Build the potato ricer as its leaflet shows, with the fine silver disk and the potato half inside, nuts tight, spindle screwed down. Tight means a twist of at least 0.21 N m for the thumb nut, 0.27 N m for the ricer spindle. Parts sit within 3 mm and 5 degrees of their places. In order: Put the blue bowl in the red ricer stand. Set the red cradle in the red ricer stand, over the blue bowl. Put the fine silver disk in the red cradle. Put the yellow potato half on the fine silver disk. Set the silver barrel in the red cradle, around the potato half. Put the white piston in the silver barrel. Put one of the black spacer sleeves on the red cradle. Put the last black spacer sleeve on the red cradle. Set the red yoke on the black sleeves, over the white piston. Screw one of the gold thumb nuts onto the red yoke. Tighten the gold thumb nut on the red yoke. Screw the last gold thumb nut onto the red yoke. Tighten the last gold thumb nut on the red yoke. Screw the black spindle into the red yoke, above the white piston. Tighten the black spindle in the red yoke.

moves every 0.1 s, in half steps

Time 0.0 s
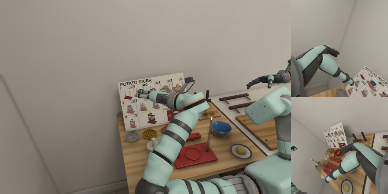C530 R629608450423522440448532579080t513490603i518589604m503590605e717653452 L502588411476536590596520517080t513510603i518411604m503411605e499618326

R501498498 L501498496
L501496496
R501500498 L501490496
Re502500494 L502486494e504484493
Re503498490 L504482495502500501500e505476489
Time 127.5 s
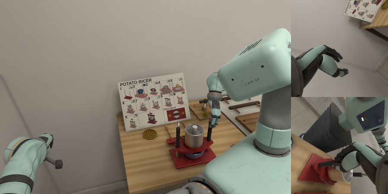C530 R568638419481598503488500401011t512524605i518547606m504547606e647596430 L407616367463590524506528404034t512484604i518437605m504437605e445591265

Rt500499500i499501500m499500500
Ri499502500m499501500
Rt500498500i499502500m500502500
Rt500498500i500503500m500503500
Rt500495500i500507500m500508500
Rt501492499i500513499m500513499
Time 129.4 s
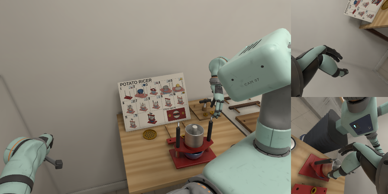C530 R571621426478598502493500400069t513498604i518580605m504580605e648589430 L407616367463590524506528404034t512484604i518437605m504437605e445591265

R521514587499482510500
R504542588500482508500
R482562576502486507500
R464576558502486507500
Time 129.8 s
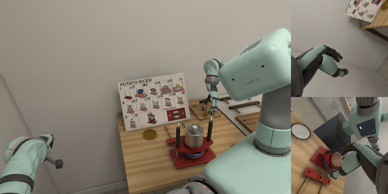C530 R569632444471596497505499400069t513498604i518580605m504580605e642592433 L407616367463590524506528404034t512484604i518437605m504437605e445591265

R450582536502486507500
R441584518502488507500
R437584503502490507500
R438584492502490507500
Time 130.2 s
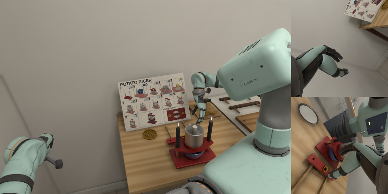C530 R555650448467594494515499401069t513498604i518580605m504580605e628602437 L407616367463590524506528404034t512484604i518437605m504437605e445591264

R442586485502488507500
R447582481502490507500
R460568480501492504500
R476550483501494504500
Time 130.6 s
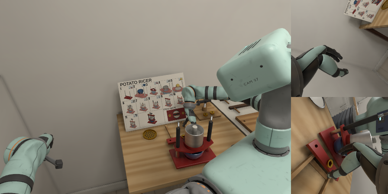C530 R545667444464593491522499403069t513498604i518580605m504580605e616612437 L407616367463590524506528404034t512484604i518437605m504437605e445590264

R491528489
hold
hold
hold
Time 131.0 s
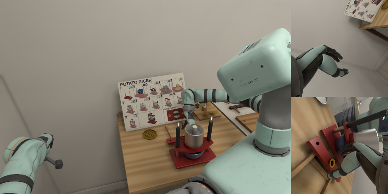C530 R544669443463593491523500403069t513498604i518580605m504580605e615614436 L407616367463590524506528404034t512484604i518437605m504437605e445590264

R501508498t500504500i500496500m500497500
R499520498t500506500i500494500m500495500
R496524499t500506500i500494500m500495500
R496524499t500506500i500494500m500495500
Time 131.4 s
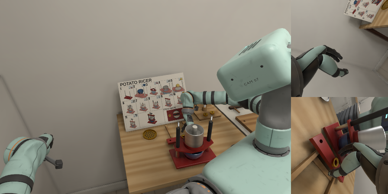C530 R543674443463593491523500403058t513504604i518574605m504575605e613616436 L407616367463590524506528404034t512484604i518437605m504437605e445591264

R499520498t500506500i500494500m500495500
R499516498t500505500i500494500m500495500
R501512498t500505500i500494500m500495500
R502506499t500505500i500495500m500495500
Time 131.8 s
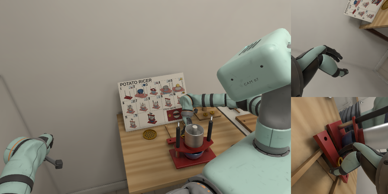C530 R542678443463593491523500403045t513510604i518566605m504569605e612618435 L407616367463590524506528404034t512484604i518437605m504437605e445591264

Rt500505500i500495500m500495500
R501498498t500504500i500495500m500495500
Rt500504500i500495500m500495500
Rt500504500i500496500m500495500
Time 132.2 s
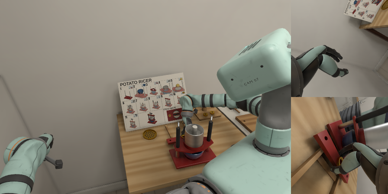C530 R542678443463593491523500403034t513515604i518561605m504563605e611618435 L407616367463590524506528404034t512484604i518437605m504437605e445591264

Rt500504500i500496500m500495500
Rt500504500i500501500m500495500
Rt500504500i500501500m500495500
Rt500501500i500499500m500499500
Rt500506499i500494499m500498499
Rt501513497i499490498m500496498
Rt501516496i499489498m500494498
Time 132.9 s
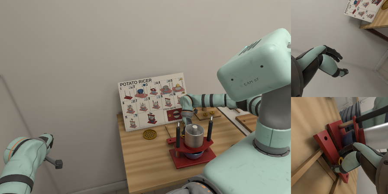C530 R542678443463593491523500403027t513519604i517558605m504559605e611618435 L407616367463590524506528404034t512484604i518437605m504437605e445591264

hold
R502494499t501516496i500489497m500493498
R502488499
R502478499
R502468499m500494498
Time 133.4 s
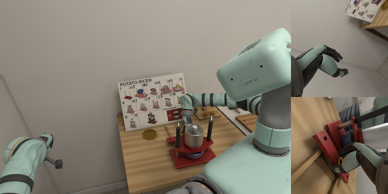C530 R542676443463593491523500403027t513519604i518558605m504558605e612617435 L407616367463590524506528404034t512484604i518437605m504437605e445591264

R504468499
R504482499500498500500
hold
hold
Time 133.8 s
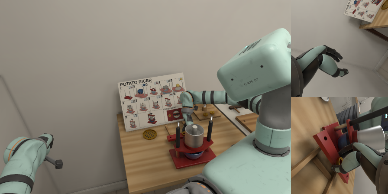C530 R543673443463593491523500403027t513519604i518558605m504558605e613615436 L407616367463590524506528404034t512484604i518437605m504437605e445590264

R501470498
R501438498
R504414495
R504398493
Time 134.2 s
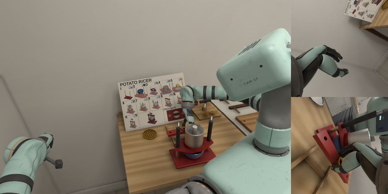C530 R542661443463593492523500403027t513519604i518558605m504558605e615610437 L407616367463590524506528404034t512484604i518437605m504437605e445590264

R505390489
R504388487500502500500
R505390483
R507390477e505462504
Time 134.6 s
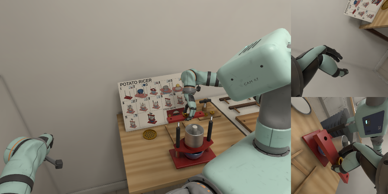C530 R543638440463593493522501403027t513519604i518558605m504558605e618599439 L407616367463590524506528404034t512484604i518437605m504437605e445591264

R509392467498500499500
R512398460
R514408444
R516426430
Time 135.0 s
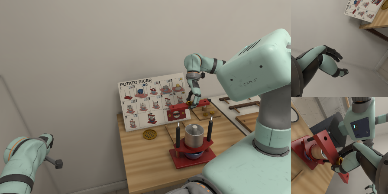C530 R545618433464593493522501402027t513519604i518558605m504558605e621591439 L407616367463590524506528404034t512484604i518437605m504437605e445591264

R518476424498502499500
R517524426
R514544450
R509546477
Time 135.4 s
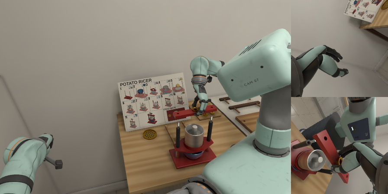C530 R548618416464593493521501402027t513519604i518558605m504558605e625595438 L407616367463590524506528404034t512484604i518437605m504437605e445591264

R504528493
hold
hold
hold
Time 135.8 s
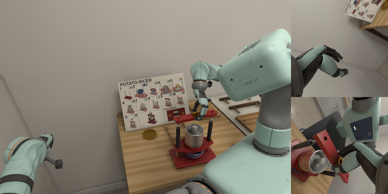C530 R548622416464593492521500402027t513519604i518558605m504558605e626598438 L407616367463590524506528404034t512484604i518437605m504437605e445591264

R502500499500502500500
R504504499
R504504499499502502500
R502502499
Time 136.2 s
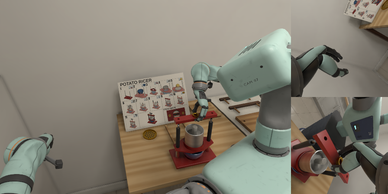C530 R549623416463593492520500402027t513519604i518558605m504558605e627598437 L407616367463590524506528404034t512484604i518437605m504437605e445591264

R502500499
hold
hold
hold
R504496499500498500500
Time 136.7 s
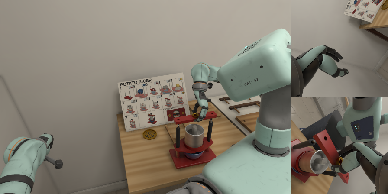C530 R549623416463593492520500402027t513519604i518558605m504558605e627599437 L407616367463590524506528404034t512484604i518437605m504437605e445591264

R504498499
R502500499
R502502499
R502502499
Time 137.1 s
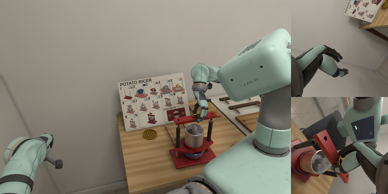C530 R549624416463593492521500402027t513519604i518558605m504558605e627599437 L407616367463590524506528404034t512484604i518437605m504437605e445591264

R503502497
R503504497
hold
hold
hold
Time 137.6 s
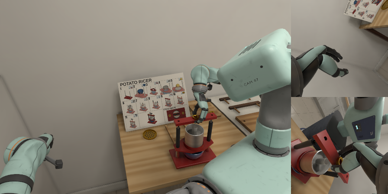C530 R549625416463593492521500402027t513519604i518558605m504558605e627600437 L407616367463590524506528404034t512484604i518437605m504437605e445591264

R504508499502500501500
R504520501
R504522499
R502520499
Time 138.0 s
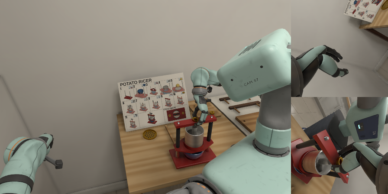C530 R549629416463593492521500402027t513519604i518558605m504558605e628601437 L407616367463590524506528404034t512484604i518437605m504437605e445591264

R502514499
R502508499
R502502499
hold
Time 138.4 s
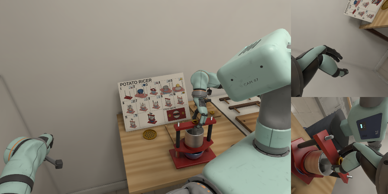C530 R549632416463593493521500402027t513519604i518558605m504558605e628603437 L407616367463590524506528404034t512484604i518437605m504437605e445591264

hold
R502500499t501509498i500495499m500497499
Rt501500500i500499500m500499500
R502498499t500499500i500501500m500501500
Rt500499500i500502500m500502500
Rt500499500i500503500m500503500
Rt500498500i500503500m500503500
Rt500494500i500507500m500507500
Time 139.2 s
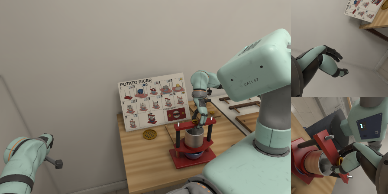C530 R549632416463593493521500402034t513515604i518562605m504562605e628603437 L407616367463590524506528404034t512484604i518437605m504437605e445591265

Rt500495500
hold
Rt500499500
hold
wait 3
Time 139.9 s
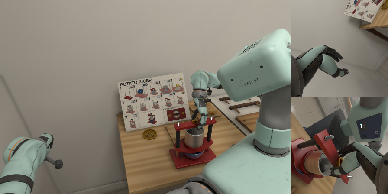C530 R549632416463593493521500402044t512511604i518567605m504567605e628603437 L407616367463590524506528404034t512484604i518437605m504437605e445591265

R502480499t500495500i500506500m500505500
R502462501500502500500m500506500
R496456505500514500500
R488456513502528501500
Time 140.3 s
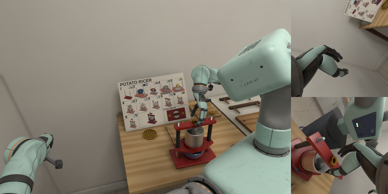C530 R548625417463593496513501401053t512507604i518573605m503573605e628600437 L407616367463590524506528404034t512484604i518437605m504437605e445591265

R482466532504542499500
R479476552504554499500
R481486572504558499500
R487498588502558499500
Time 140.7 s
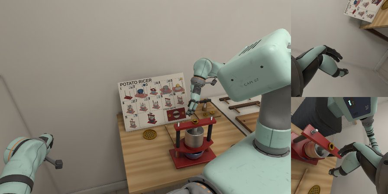C530 R543621431466593513473504404054t512506604i518573605m503573605e630598437 L407616367463590524506528404034t512484604i518437605m504437605e445591265

R494508594502558499500
R501514596503554497500
R512520597501552496500
R520526595499550496500
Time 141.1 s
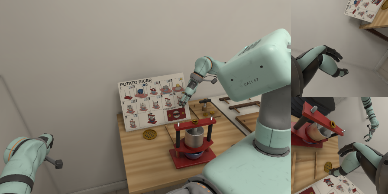C530 R544625453477594524437505423054t512506604i518573605m503573605e632599436 L407616367463590524506528404034t512484604i518437605m504437605e445591264

R528532589499548496500
R536536585497546495500
R545540582495546494500
R551542577493546494500
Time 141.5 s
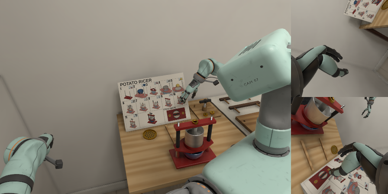C530 R552634472490596526414505449054t512506604i518573605m503573605e634601435 L407616367463590524506528404034t512484604i518437605m504437605e445591264

R556546572493544496500
R562550566492544498500
R564552560490546497500e515528490
R567556555488546499500
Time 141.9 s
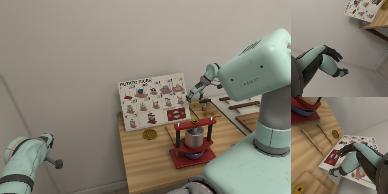C530 R565645486500598519402504481054t512506604i518573605m503573605e638605433 L407616367463590524506528404034t512484604i518437605m504437605e445591264

R568560547487546501500
R568564538487548502500
R567570528484552504500
R561572520484552504500
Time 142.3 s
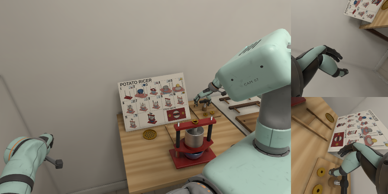C530 R580660494503600506402501519054t512506604i518573605m503573605e643611430 L407616367463590524506528404034t512484604i518437605m504437605e445591264

R545560509488542505500
R529544500492532506500
R514522496495518503500
R506506495
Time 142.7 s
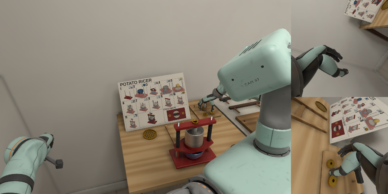C530 R585669494500600500408500538054t512506604i518573605m503573605e646616427 L407616367463590524506528404034t512484604i518437605m504437605e445591265

hold
hold
R500508500t500504500i500497500m500497500
R500520500t500506500i500495500m500495500
R501524498i500495500m500495500
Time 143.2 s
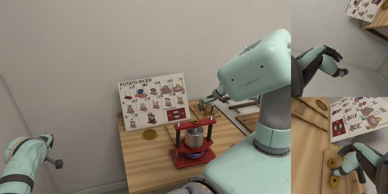C530 R585671495501600500407500538049t512509604i518570605m504571605e645618427 L407616367463590524506528404034t512484604i518437605m504437605e445591265

R501524498t500505500i500495500m500495500
R501520498t500504500i500495500m500495500
R501516498t500504500i500495500m500495500
R501512498t500504500i500495500m500495500
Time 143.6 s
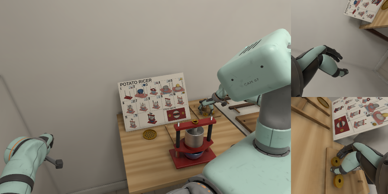C530 R585677495501600500407501538037t513514605i518564605m504565605e644620427 L407616367463590524506528404034t512484604i518437605m504437605e445591265

R502506499t500504500i500495500m500495500
Rt500504500i500495500m500495500
R501498498t500504500i500495500m500495500
Rt500504500i500495500m500495500
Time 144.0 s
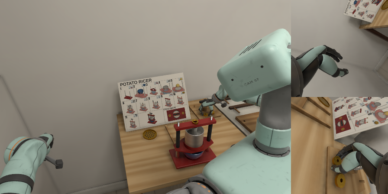C530 R585678495501600500407500538027t513519605i518558605m504559605e644621427 L407616367463590524506528404034t512484604i518437605m504437605e445591265

Rt500504500i500495500m500495500
Rt500499500i499500500m500495500
Rt500502499i500498499m500499499
Rt501507499i500495499
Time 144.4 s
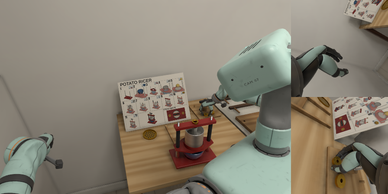C530 R585678495501600500407501538025t512518605i518557605m504555606e644621427 L407616367463590524506528404034t512484604i518437605m504437605e445591265

Rt501511498i500494499m500499499
Rt501509498
R501496498t500509498m500497499
Ri499493498
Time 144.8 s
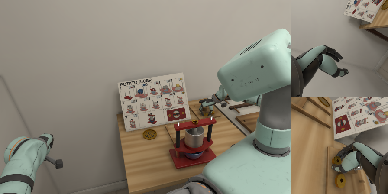C530 R585678495501600500407501538022t513521604i518556606m503556605e644621427 L407616367463590524506528404034t512484604i518437605m504437605e445591265

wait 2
Rt501509498
hold
R501496498
Rt501510498
Ri500493498
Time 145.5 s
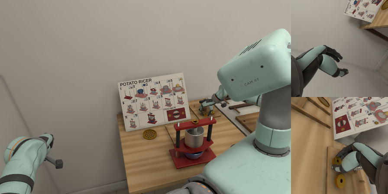C530 R585678495501600500407501538022t512521604i518556606m503555605e644621427 L407616367463590524506528404034t512484604i518437605m504437605e445591265

hold
hold
R501490498t501511498i500492498
R501482498
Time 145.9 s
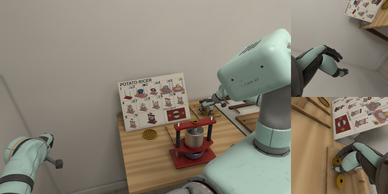C530 R584677495501600500407500538022t512521604i518556605m503555605e644621427 L407616367463590524506528404034t512484604i518437605m504437605e445591265

R501474498
R502470499t501511497i499492498m500497499
R501468496
R501470498
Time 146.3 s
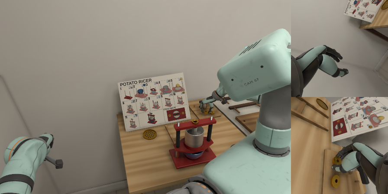C530 R584672495501600500407500538022t512521604i518556606m503555605e645618427 L407616367463590524506528404034t512484604i518437605m504437605e445591265

R502480499
hold
hold
R501498498
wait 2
